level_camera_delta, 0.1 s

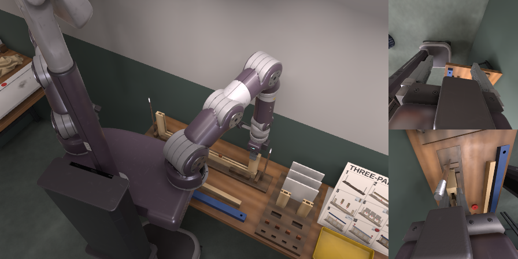R 232 1091 733, 1 100 0, -49 1 -87, 18. L -493 1073 891, 0 100 -1, 49 1 87, 94. Base. Camera 1276, -1 78 62, 100 2 0

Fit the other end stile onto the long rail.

R500506500500500500482 L500500500
